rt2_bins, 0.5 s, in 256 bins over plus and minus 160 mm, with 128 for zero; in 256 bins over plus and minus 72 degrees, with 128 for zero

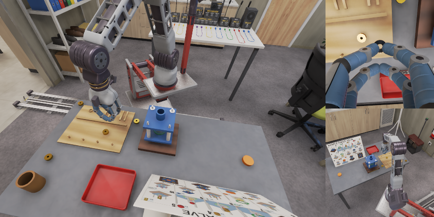R 631 -410 961, -1 0 -100, 63 77 -1, 4, tips 18 -8 147, 18 12 148, -18 5 146, -18 -6 146. Base. Camera 1062 -397 1422, -60 31 -73, 43 90 4

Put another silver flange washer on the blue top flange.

0 199 190 158 128 128 128 255 128 128 128 128 128 128 128 128 128 128 128 128 128 128 128
